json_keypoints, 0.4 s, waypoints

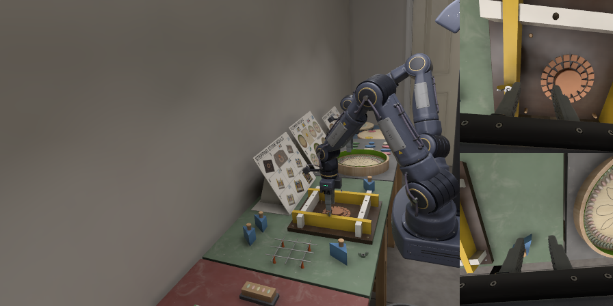R 392 -330 1017, 0 0 -100, -1 -100 0, 36. L 399 70 916, 0 0 -100, 0 -100 0, 46. Base. Camera 100 1275 1564, 49 -82 -30, -87 -48 -13
{"right": {"points": [392.0, -330.5, 1136.9, 392.1, -302.5, 1016.9, 391.7, -358.3, 1016.9]}, "left": {"points": [398.4, 70.1, 1035.7, 398.8, 36.9, 915.7, 399.0, 103.3, 915.7]}, "base": [0.0, 0.0, 0.000]}

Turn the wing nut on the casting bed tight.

{"right": {"points": [391.4, -330.9, 1137.1, 391.5, -302.9, 1017.1, 391.1, -358.6, 1017.1]}, "left": {"points": [373.0, 87.9, 1035.8, 373.4, 55.0, 915.7, 372.5, 121.2, 915.9]}, "base": [-0.1, 0.0, 0.000]}
